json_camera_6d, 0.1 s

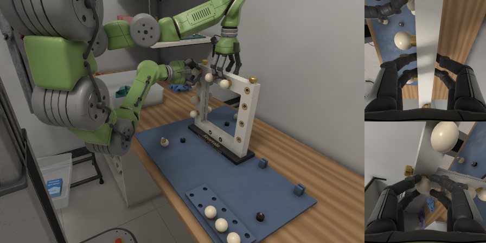R 56 -211 975, 71 -16 69, 7 98 16, 16, tips 20 -14 145, 18 18 146, -18 17 145, -18 -19 146. L 169 -179 895, 0 86 51, 83 -28 48, 26, tips 18 23 144, 18 -20 144, -18 -20 144, -18 23 145. Base. Camera 1391, 2 -87 -50
{"right": {"position": [0.056, -0.211, 0.975], "rotation": [0.705, 0.064, -0.706, 0.071, 0.984, 0.161], "gripper": 0.016, "thumb": [0.020, -0.014, 0.145], "index": [0.018, 0.018, 0.146], "middle": [-0.018, 0.017, 0.145], "ring": [-0.018, -0.019, 0.146]}, "left": {"position": [0.169, -0.179, 0.895], "rotation": [-0.554, -0.422, 0.718, 0.832, -0.284, 0.476], "gripper": 0.026, "thumb": [0.018, 0.023, 0.144], "index": [0.018, -0.020, 0.144], "middle": [-0.018, -0.020, 0.144], "ring": [-0.018, 0.023, 0.145]}, "base": [0.000, 0.000, 0.000]}

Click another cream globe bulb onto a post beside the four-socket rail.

{"right": {"position": [0.057, -0.212, 0.977], "rotation": [0.706, 0.063, -0.705, 0.071, 0.985, 0.159], "gripper": 0.036, "thumb": [0.018, -0.029, 0.148], "index": [0.018, 0.023, 0.147], "middle": [-0.018, 0.023, 0.147], "ring": [-0.018, -0.026, 0.147]}, "left": {"position": [0.168, -0.167, 0.903], "rotation": [-0.553, -0.427, 0.715, 0.833, -0.263, 0.487], "gripper": 0.012, "thumb": [0.018, -0.017, 0.122], "index": [0.018, 0.030, 0.108], "middle": [-0.018, 0.030, 0.108], "ring": [-0.018, -0.029, 0.108]}, "base": [0.000, 0.000, 0.000]}
